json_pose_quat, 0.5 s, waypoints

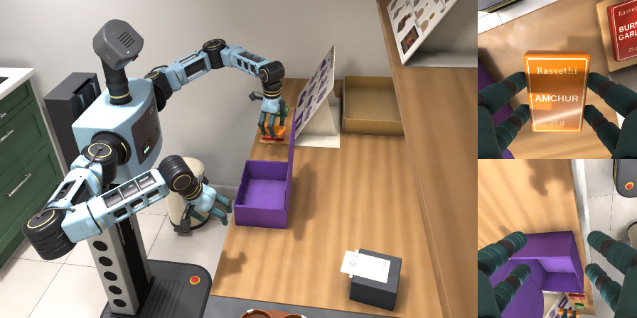R 393 -261 1027, 25 38 -89, -96 25 -16, 56, tips 18 -36 131, 19 36 131, -19 37 131, -19 -36 131. L 486 255 992, 0 1 -100, 35 94 1, 51, tips 19 33 131, 19 -34 131, -19 -34 131, -19 33 131. Base. Camera 673 -1121 1838, -19 80 -58, 98 19 -6
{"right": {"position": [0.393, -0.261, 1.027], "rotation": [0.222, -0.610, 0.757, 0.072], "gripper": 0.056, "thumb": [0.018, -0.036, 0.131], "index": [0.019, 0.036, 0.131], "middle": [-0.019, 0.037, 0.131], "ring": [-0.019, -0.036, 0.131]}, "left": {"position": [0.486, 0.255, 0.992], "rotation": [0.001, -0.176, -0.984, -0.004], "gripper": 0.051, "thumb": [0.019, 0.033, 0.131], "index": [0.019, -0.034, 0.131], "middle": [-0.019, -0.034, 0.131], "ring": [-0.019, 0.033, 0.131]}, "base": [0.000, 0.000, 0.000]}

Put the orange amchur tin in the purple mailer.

{"right": {"position": [0.393, -0.262, 1.027], "rotation": [0.222, -0.610, 0.757, 0.073], "gripper": 0.057, "thumb": [0.018, -0.037, 0.131], "middle": [-0.019, 0.038, 0.131], "ring": [-0.019, -0.037, 0.131]}, "left": {"position": [0.491, 0.053, 0.989], "rotation": [0.002, 0.005, -1.000, -0.001], "gripper": 0.036, "thumb": [0.019, 0.025, 0.129], "index": [0.019, -0.020, 0.129], "middle": [-0.019, -0.019, 0.128], "ring": [-0.019, 0.021, 0.128]}}
